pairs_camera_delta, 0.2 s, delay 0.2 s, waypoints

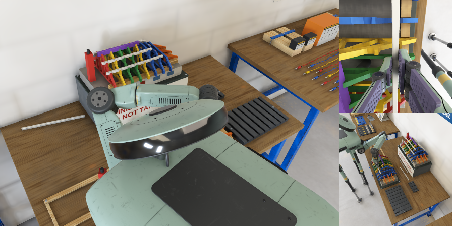R 113 128 1194, -7 73 68, 57 59 -57, 9. Base. Camera 1062, 7 -73 -68

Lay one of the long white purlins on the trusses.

position x=-1 y=+4 z=+3 rotation rx=+0.1 ry=+0.0 rz=-0.1 grip=-9 | base forward=+0 left=+0 turn_left=+0.0
